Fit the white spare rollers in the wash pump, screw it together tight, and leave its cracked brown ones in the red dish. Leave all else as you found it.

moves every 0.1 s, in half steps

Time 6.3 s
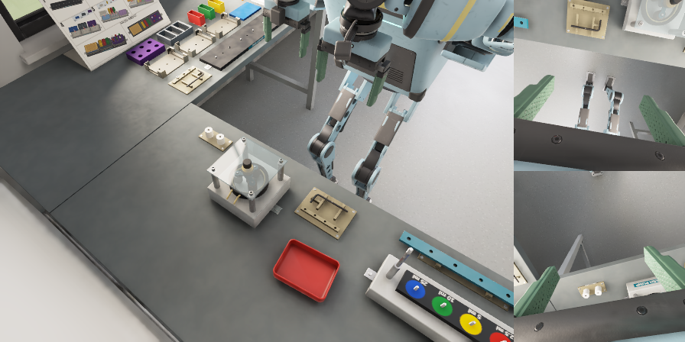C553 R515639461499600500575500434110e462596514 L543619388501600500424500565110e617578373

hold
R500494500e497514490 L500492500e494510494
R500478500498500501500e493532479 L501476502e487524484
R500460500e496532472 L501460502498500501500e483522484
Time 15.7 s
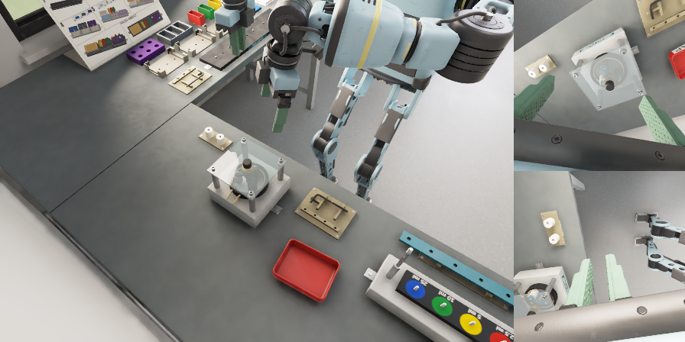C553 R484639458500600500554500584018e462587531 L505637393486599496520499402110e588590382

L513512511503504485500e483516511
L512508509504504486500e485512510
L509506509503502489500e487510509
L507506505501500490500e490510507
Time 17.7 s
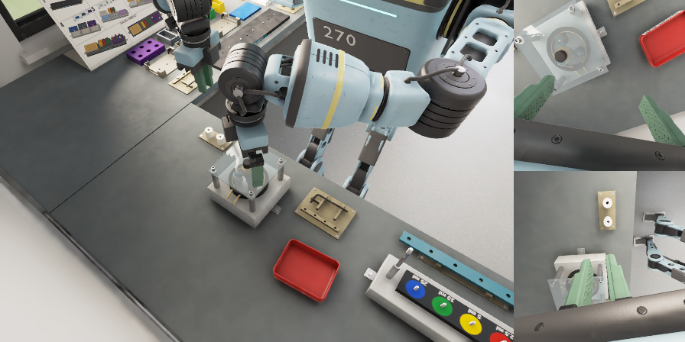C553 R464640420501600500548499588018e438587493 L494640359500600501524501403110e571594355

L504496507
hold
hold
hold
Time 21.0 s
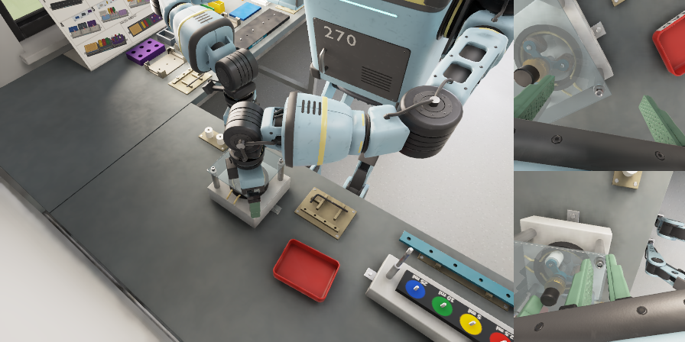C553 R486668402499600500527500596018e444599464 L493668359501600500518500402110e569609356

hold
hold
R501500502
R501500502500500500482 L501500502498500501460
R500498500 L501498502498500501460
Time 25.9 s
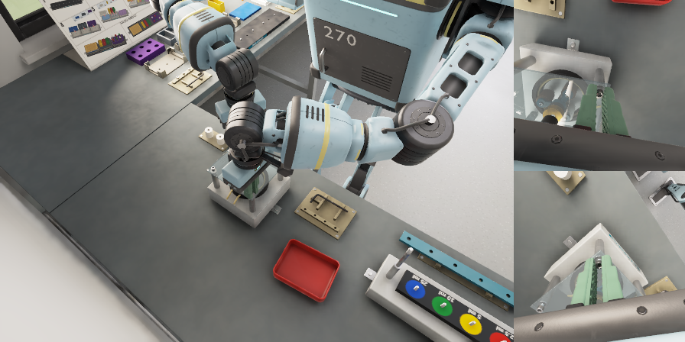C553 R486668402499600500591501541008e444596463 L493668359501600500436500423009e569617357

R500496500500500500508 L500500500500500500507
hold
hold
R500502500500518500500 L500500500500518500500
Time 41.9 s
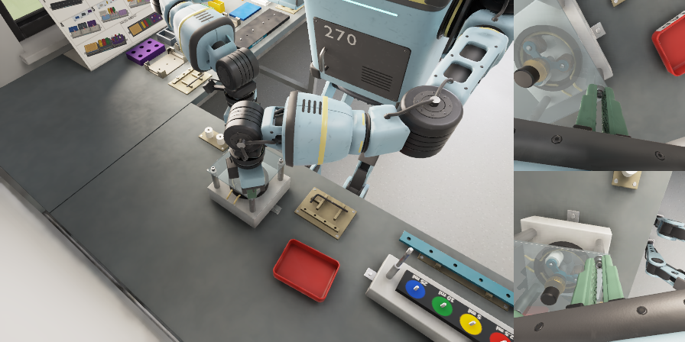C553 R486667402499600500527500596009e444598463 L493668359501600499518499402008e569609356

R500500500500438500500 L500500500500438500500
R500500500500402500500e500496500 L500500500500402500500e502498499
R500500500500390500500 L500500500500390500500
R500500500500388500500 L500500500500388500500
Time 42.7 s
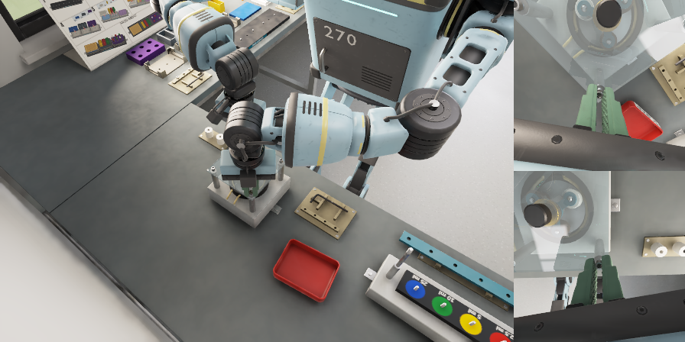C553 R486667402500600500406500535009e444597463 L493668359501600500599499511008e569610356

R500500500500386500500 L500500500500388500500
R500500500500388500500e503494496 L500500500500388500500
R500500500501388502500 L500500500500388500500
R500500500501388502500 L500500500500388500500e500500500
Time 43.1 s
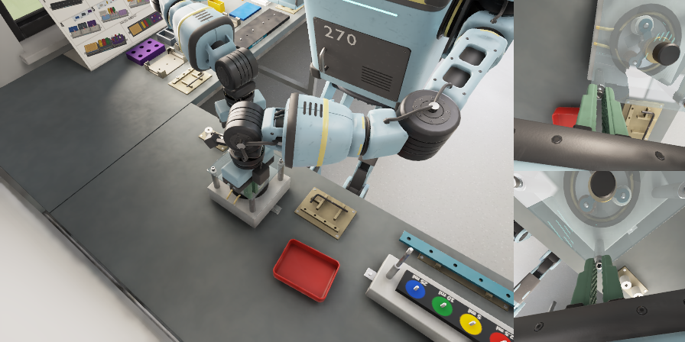C553 R486667402499600500412500452009e444597463 L493668359501600500558499582008e569612356

R500500500500386500500 L500500500500386500500
R500500500500386500500 L500500500500386500500
R500500500500388500500e500496500 L500500500500388500500
R502500499500388500500 L500500500500388500500
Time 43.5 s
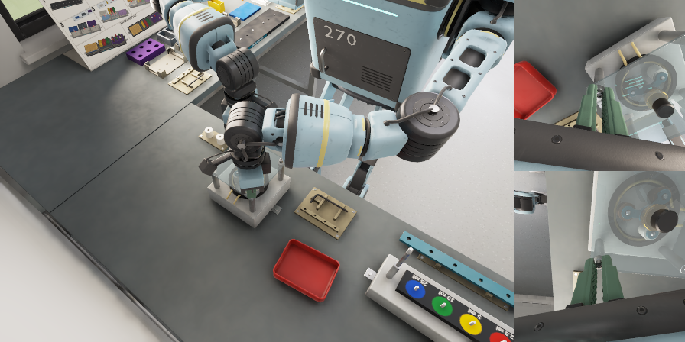C553 R486667402499600500479500402009e444597463 L493668359500600500476500597008e570613356

R500500500500388500500 L500500500500388500500e500502500
R500500500500386500500 L500500500500388500500
R500500500500388500500e500496500 L500500500500388500500
R501500502500388500500 L500500500500388500500
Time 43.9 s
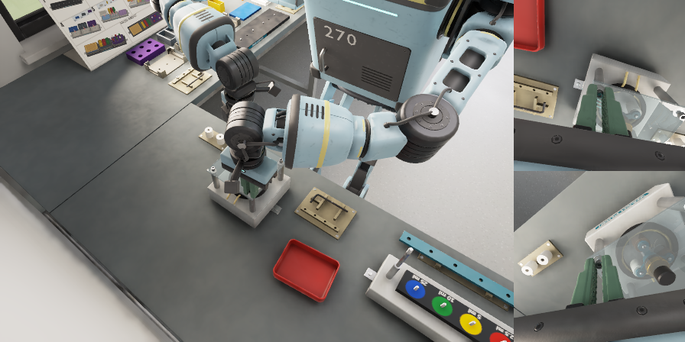C553 R486667402499600500560501420009e444596463 L493668359500600500411500545008e570614356

R501500502500388500500 L500500500500388500500
R500500500500388500500e502496499 L500500500500386500500e500504500
R500500500500386500500 L500500500500386500500
R500500500500386500500 L500500500500388500500
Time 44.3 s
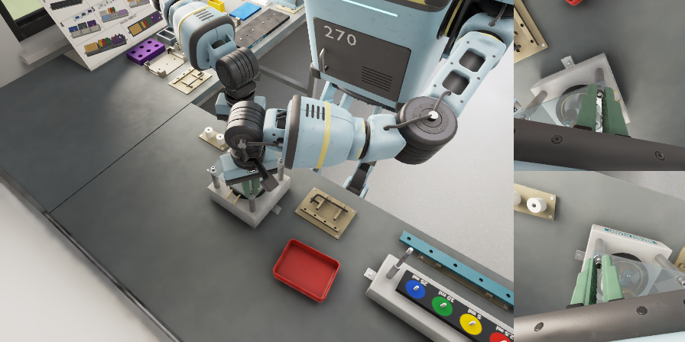C553 R486667402499600500600501494009e444596463 L493668359500600500408500461008e570616357

R500500500501400502500 L500500500500398500500
R500500500501440502500 L500500500500440500500
R500500500500480500500 L500500500500480500500
hold
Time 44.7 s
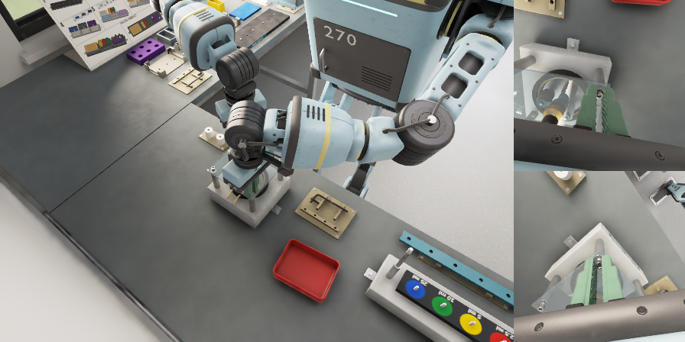C553 R486667402499600500591501541009e444597463 L493668359500600500436500423008e570617357

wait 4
R500502500
hold
hold
R500502500500500500510 L500500500500500500510
R500502500500500500507 L500500500500500500508
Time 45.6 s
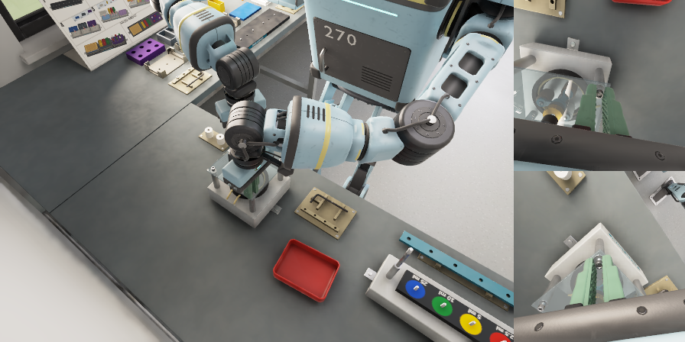C553 R486667402499600500591501541017e444597463 L493668359500600500436500423017e570617357

hold
hold
R500500500500510500500 L500500500500512500500
R500500500500552500500e502494499 L500500500500552500500e501488497
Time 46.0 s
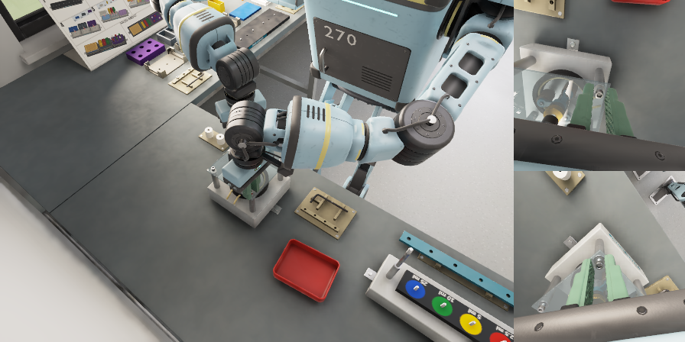C553 R486667402499600500593501538016e444597463 L493668359500600500433500425016e570617357

R500500500500592500500 L500500500500592500500
R500498500500610500500 L500500500500610500500
R500500500500612500500 L500502500500612500500
R500500500500614500500e500498500 L500500500500614500500e500486496
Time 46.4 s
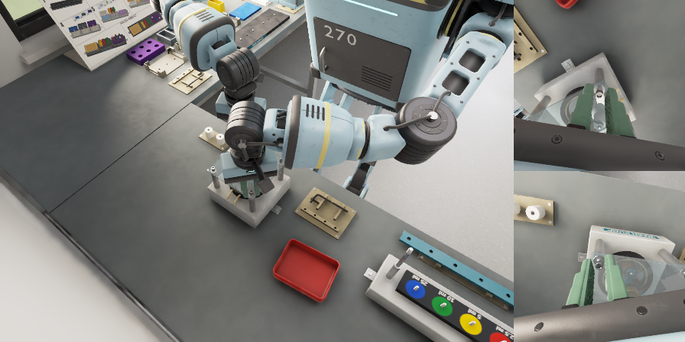C553 R486667402499600500593501463016e444597463 L493668359500600500400500492016e570615357

R500500500499614498500 L500500500500614500500
R500500500499612498500 L500500500500612500500
R500500500500612500500e500498500 L500498500500612500500
R500500500500612500500 L500498500500612500500
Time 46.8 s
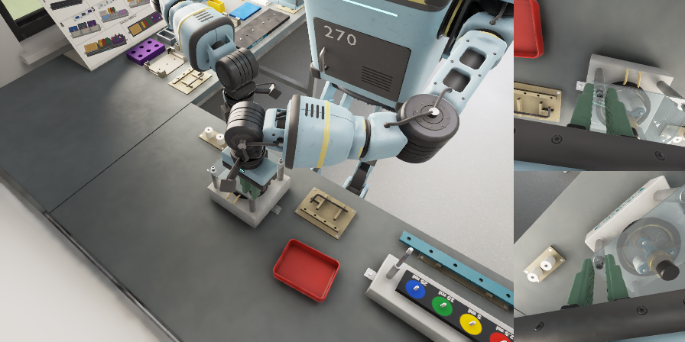C553 R486667402499600500532501405016e444597463 L493668359500600500429500571016e570613356

R500500500500612500500 L500500500500612500500
R501502502500612500500 L501502502500612500500e499490498
R500500500500614500500 L500500500500614500500
R500500500500614500500e500496500 L500500500500614500500
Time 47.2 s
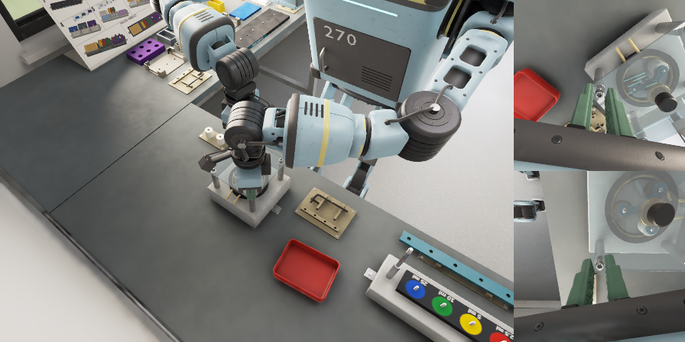C553 R486667402499600500450500414016e444598463 L493668359500600500507500600016e570612356

R500500500500612500500 L500502500500612500500
R500500500500612500500 L500500500498612501500
R500500500500612500500 L500498500498612501500e499490498
R500500500500612500500 L500500500500612500500
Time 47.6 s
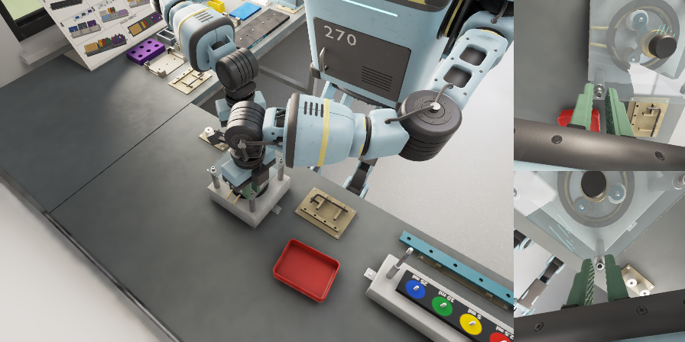C553 R486667402499600500402499482016e444598463 L493668359500600500580500560016e570611356

R500500500500612500500e500498500 L500500500500612500500
R500502500500614500500 L500502500500614500500
R500500500500614500500 L500498500500612500500
R500500500500612500500 L500500500500612500500e497490499
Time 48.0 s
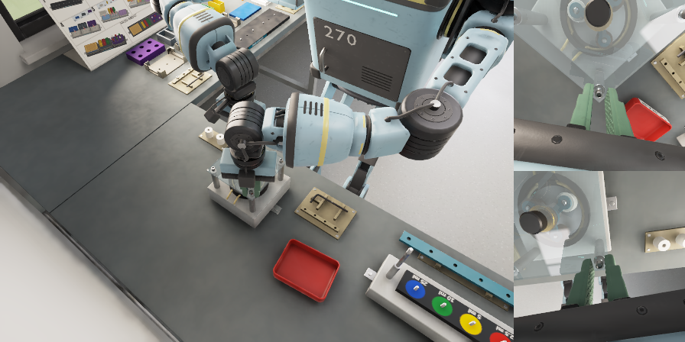C553 R486667402499600500422499563016e444598463 L493668359500600500598500479016e570610356

R500500500500612500500e500496500 L500500500500612500500
R500500500500612500500 L500500500498612501500
R500500500500612500500 L500500500500614500500
R500500500500608500484 L500502500500608500484
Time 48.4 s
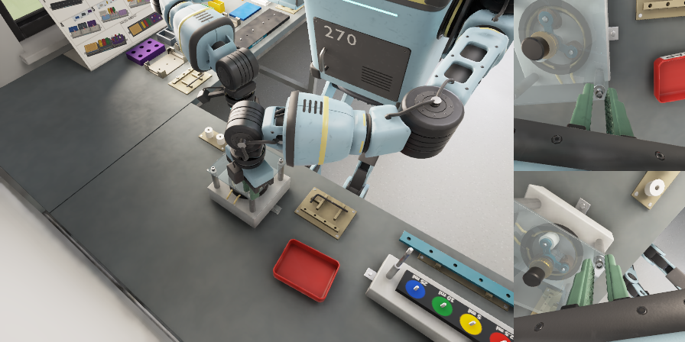C553 R486668402499600500496500600016e444598463 L493668359500600500548500412016e570609356

R500500500500570500500 L498500501500570500500
R500500500500526500500 L500500500500526500500
hold
R500500500500494500500 L500500500500494500500
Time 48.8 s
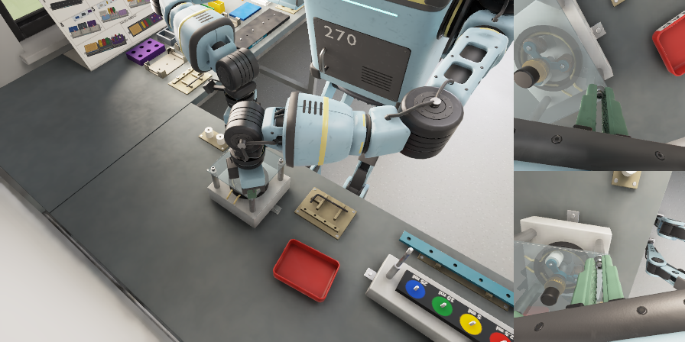C553 R486667402499600500527500596009e444599463 L493668359500600500518500402008e570609356

R500500500500456500500e502492499 L500500500500456500500e500494500
R500500500500412500500 L500500500500412500500
R500500500500392500500 L500500500500392500500
R500500500500390500500 L500498500500390500500
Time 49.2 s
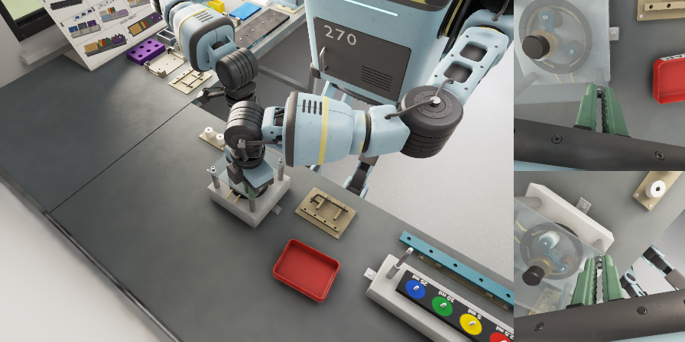C553 R486667402499600500473500596009e444598463 L493668359500600500567499426008e570609356

R500500500500388500500e499494498 L500500500500388500500e500500500
R500500500500388500500 L500500500500388500500
R500500500500388500500 L500500500500388500500
R500500500500388500500 L500500500500388500500
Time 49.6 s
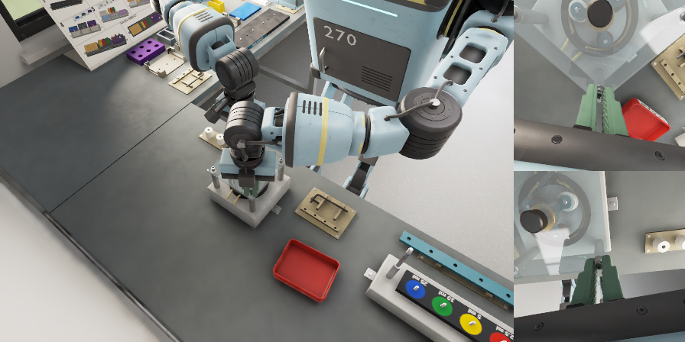C553 R486667402500600500410500543009e444598463 L493668359501600500600499501008e569610356

R500500500500386500500e501494497 L500500500500386500500e500500500
R500500500500386500500 L500500500500386500500
R500500500500388500500 L500500500500388500500
R500500500500388500500 L500500500500388500500
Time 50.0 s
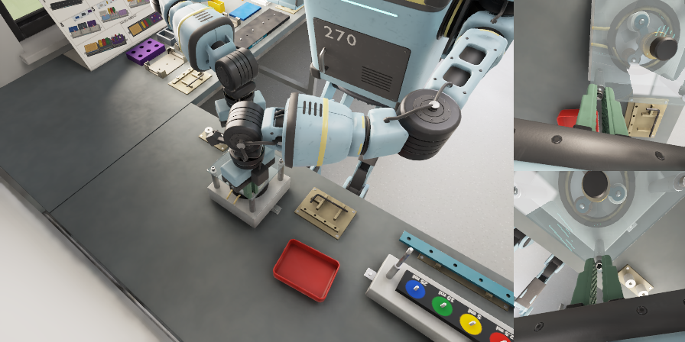C553 R486667402500600500409500460009e444598463 L493668359501600500564500577008e569611356

R500500500500388500500e501494497 L500500500500388500500e501502502
R500500500500388500500 L500500500500388500500
R500500500498386501500 L500500500500386500500
R500500500498388501500 L500500500500388500500e502504499
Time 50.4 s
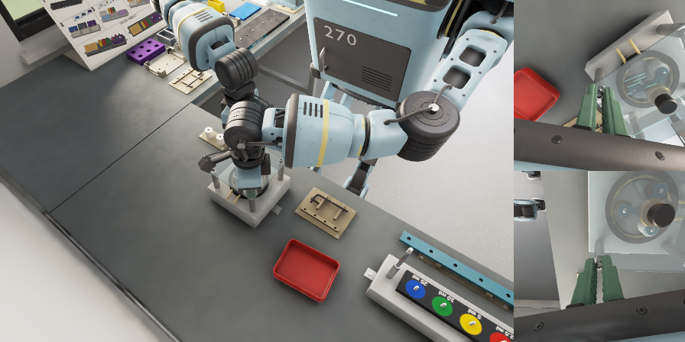C553 R486667402500600500471500404009e444597463 L493668359501600500484500599008e569612356

R500500500501388502500e503494494 L500500500500388500500
R502500499501386502500 L500500500500386500500
R500500500500388500500 L501500502500388500500
R500500500500388500500 L501500502500388500500
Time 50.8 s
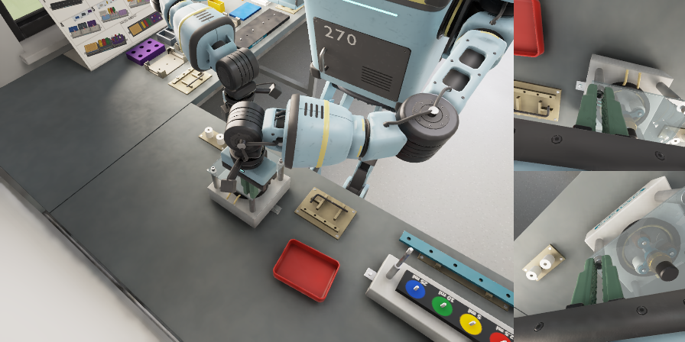C553 R486667402499600500553501415009e444597463 L493668359500600500415500552008e570614356

R501500502500388500500e502494499 L500500500500388500500e500506500
R501500502500388500500 L500500500500388500500
R500500500500388500500 L500500500500388500500
R500500500500386500500 L500500500500386500500e501506502
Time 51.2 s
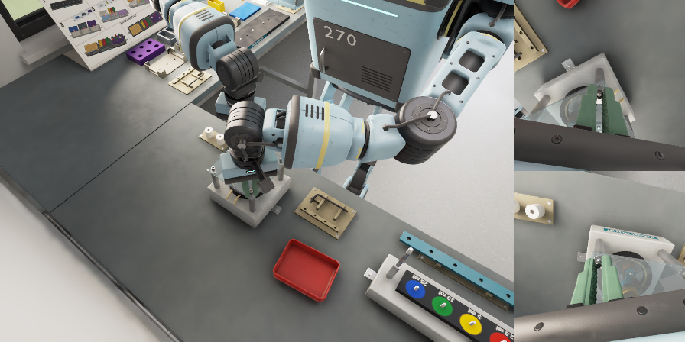C553 R486667402499600500599501485009e444597463 L493668359500600500405500470008e570616357

R500500500501388502500 L500500500500388500500
R500498500501422502500 L500498500500422500500
R500496500500468500500 L500496500500468500500
R500494500 L500494500
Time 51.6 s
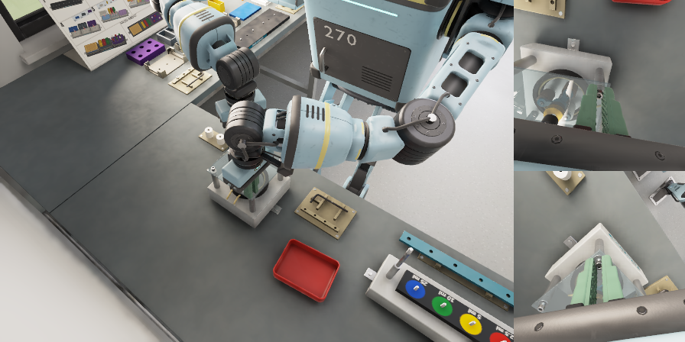C553 R486667402499600500591501541009e444597463 L493668359500600500436500423008e570617357

hold
R500500500
hold
hold
L500492500
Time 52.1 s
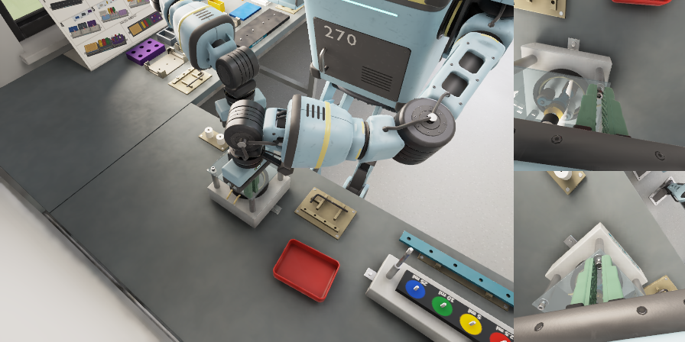C553 R486667402499600500591501541009e444596463 L493667359500600500436500423008e570616357

L500482500
R500492500 L505470502500508500500
R500482500 L514462504500522500500
R499470498500508500500e504478498 L533470510500552500500
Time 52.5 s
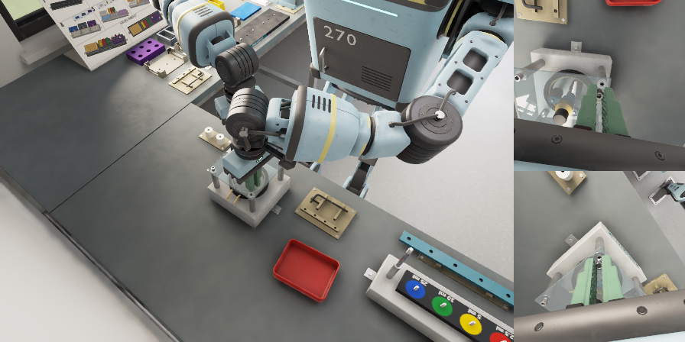C553 R486664402499600500592501540009e444595463 L495660359500600500426500432008e571614356

R499464494502518499500 L553488514500584500500
R498472492500546500500 L566500517500600500500e557500462
R498486492500580500500 L566504517502604499500e556498465
R497494490500598500500 L562506514501604497500e553500472
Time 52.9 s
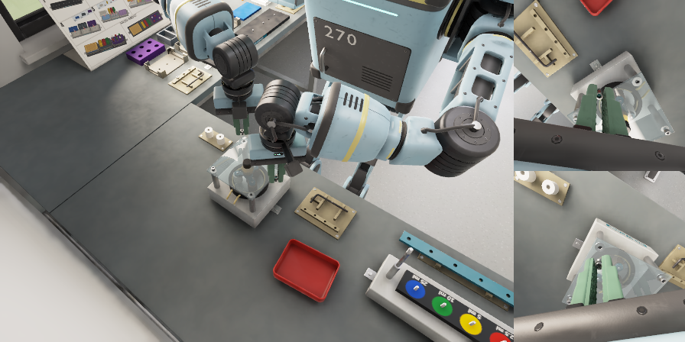C553 R485659400499600500600501496009e444592463 L509660363500600500400500501008e582613348

R496498488500604500500 L559512509499606498500e550504475
R495498487500602500500 L556520502500604500500e552504479
R495498487500602500500 L554526496502604499500
R495498487500602500500 L551532489501604497500
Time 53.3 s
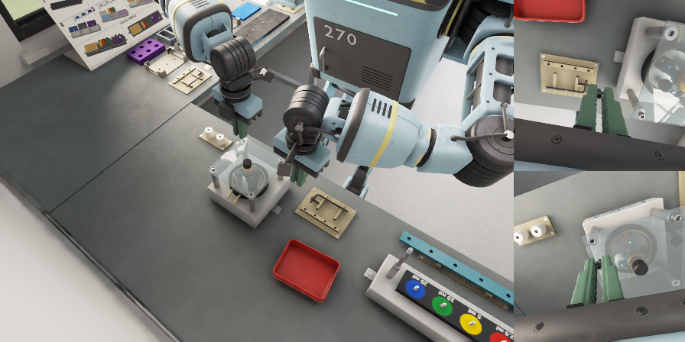C553 R484658397499600500568501426009e445591461 L522665363500600500432500573008e594614343

R496500488499604498500e503496494 L548542483499606498500
R495498487499604498500e503490496 L546542480500606500500
R495498487500602500500 L545544478500604500500
R498498492500570500500 L542546477500604500500e545504491
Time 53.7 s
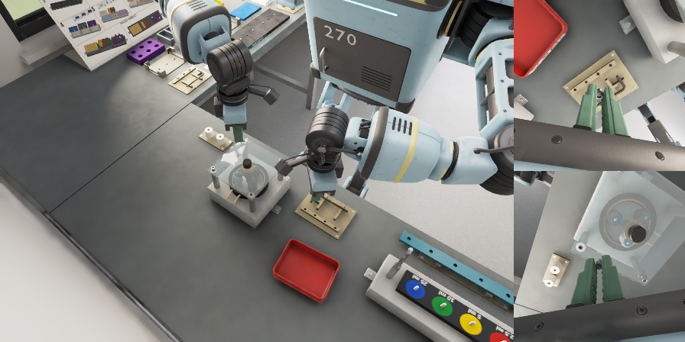C553 R484658394500600500499500400009e446590460 L532674359500600500505500600008e605617341

R498498496500528500500 L542546477500604500500
R499498498500506500500 L535546481500588500500
R500500500 L526548488500564500500
L514548492500536500500
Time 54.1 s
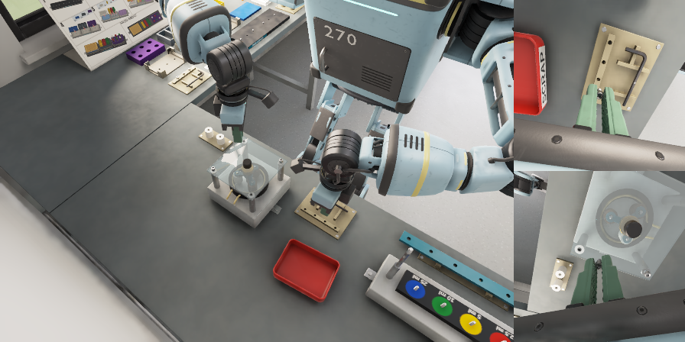C553 R483658394500600500492500400009e446589459 L539685356500600500559499581008e613619340

L507548496
L502536499499502498500
hold
hold
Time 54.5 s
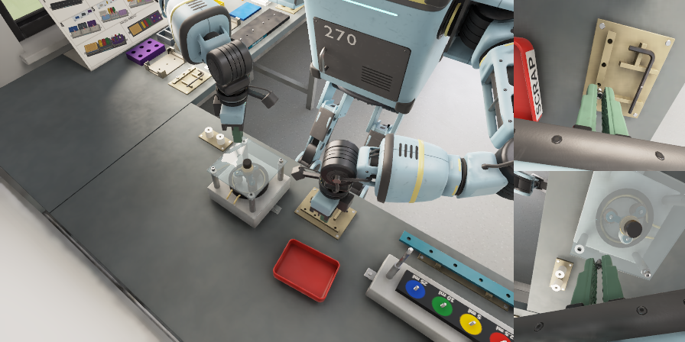C553 R483658394500600500493500400009e446589459 L539691355501600500561499579008e613623341

hold
hold
L502510499
L501520497
L499520498
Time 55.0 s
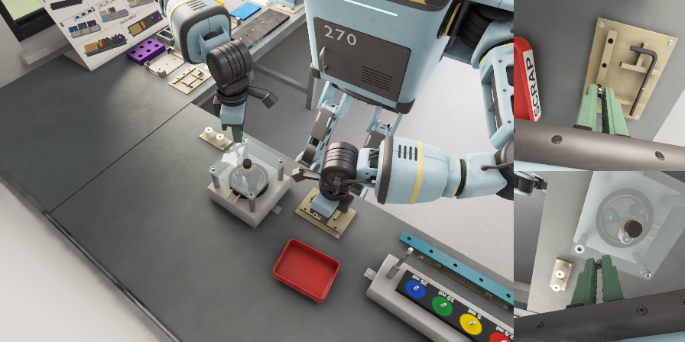C553 R483658394500600500493500400009e446589459 L539693355501600500561499579008e613624341

L498512501
L498508501
hold
hold
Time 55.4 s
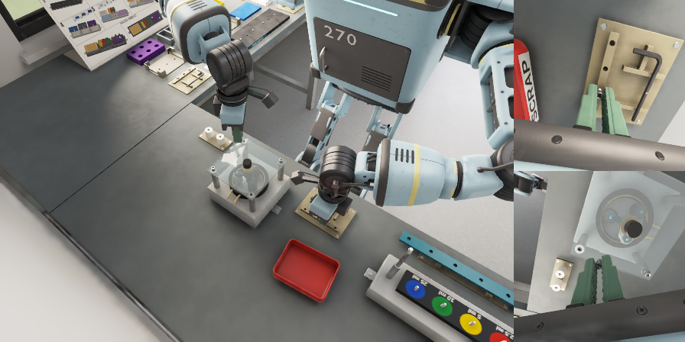C553 R483658394500600500493500400009e446589459 L539695355501600500561499579008e613625341

hold
L501504502
L501506502501500502510
L500506500
hold
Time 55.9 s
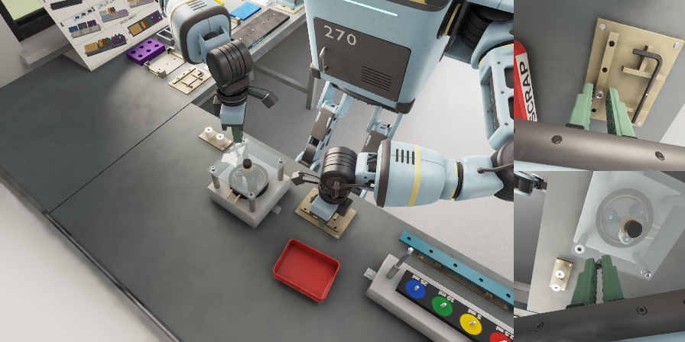C553 R483658394500600500493500400009e446589459 L539696355500600501561499579018e613625342

L500500500
L500498500
L500490500
L499478498e499482494
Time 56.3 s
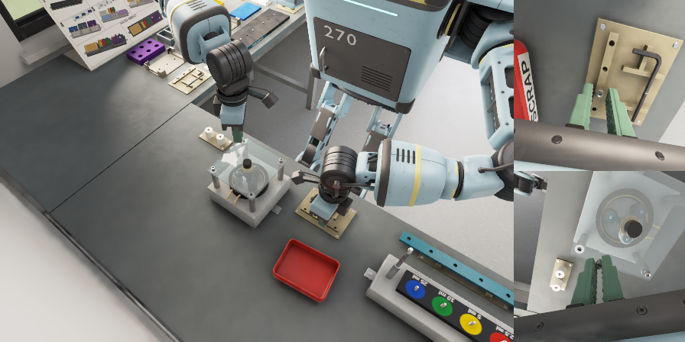C553 R483658394500600500493500400009e446589459 L539694355500600501561499579018e613625341

L498460492
R507500496500504500500 L496446480
R537500471500512500500 L489440454
R573504445500522500500 L485440431
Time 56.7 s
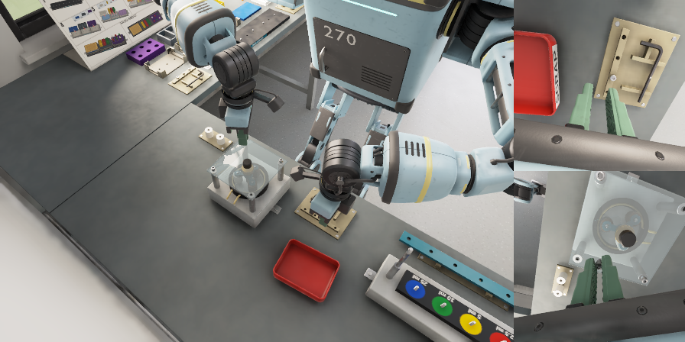C553 R489658390500600500486500401009e448590456 L537683348500600500561500579018e613619340

R587504433500528500500 L484440420
R588504432500528500500e563498418 L481440419
R586506436498528501500 L482440421
R583512439498528501500 L481438422
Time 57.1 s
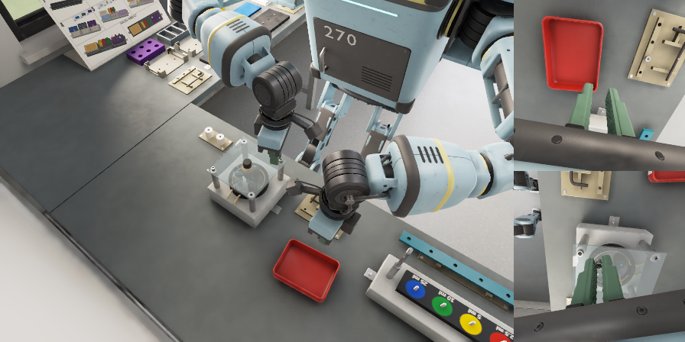C553 R508659375499600500465500406009e462590438 L534669330500600501561499579018e610612339

R575528446500526500500 L481438422
R564546454500526500500 L483444425
R553570467497528499500 L489466454
R543586479497528499500
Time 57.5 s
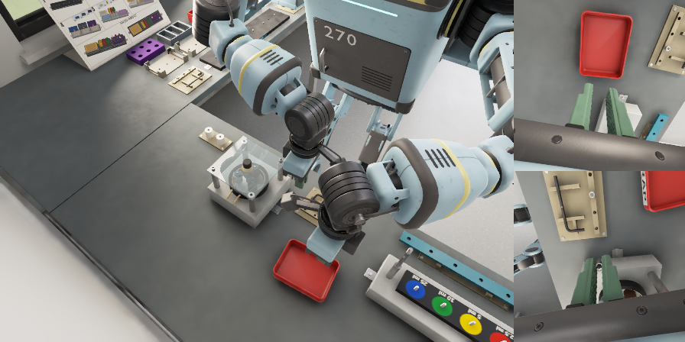C553 R521672366499600500446500416009e476597426 L531660317500600501561499579018e604606339

R532586487500522500500 L500500500
R520578491500514500500 L502500499498500501500
R509566495
R502554499498502501500
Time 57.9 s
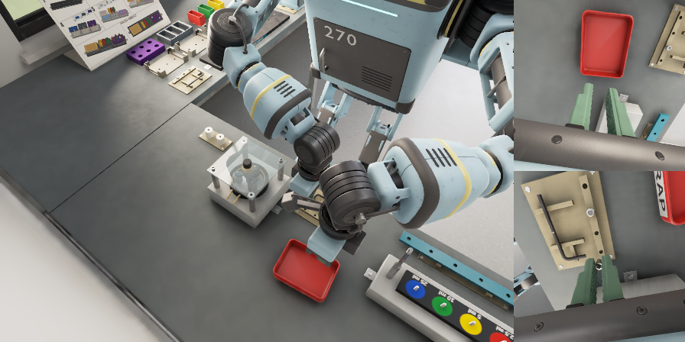C553 R525688365499600500439500421009e482608423 L531660317500600500561500579018e604606339

R500530500
hold
hold
hold
hold
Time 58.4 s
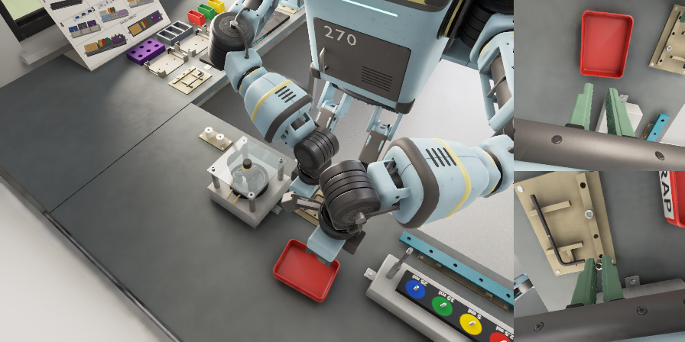C553 R525690365499600500439499421009e483610422 L531660317500600500561500579018e604606339

R499510498
R498520496
R497520499
R496512502
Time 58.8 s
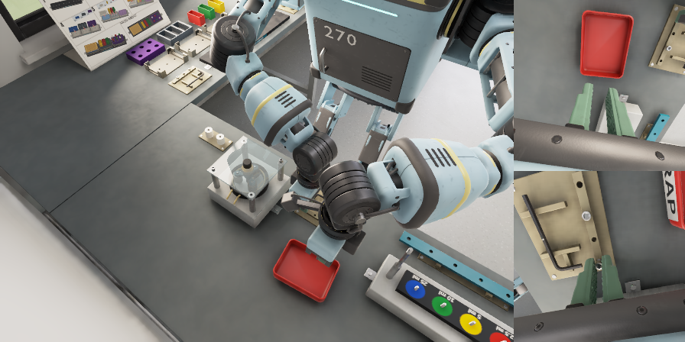C553 R525694364499600500439499421009e484612422 L531660317500600500561500579018e604606339

R498508501
hold
R500502500
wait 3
R500502500
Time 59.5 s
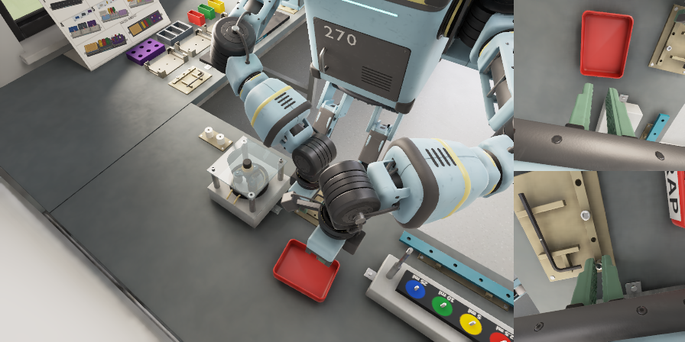C553 R525695364499600500439499421009e484612422 L531660317500600500561500579018e604606339

R500506500500500500510
hold
hold
hold
R500498500
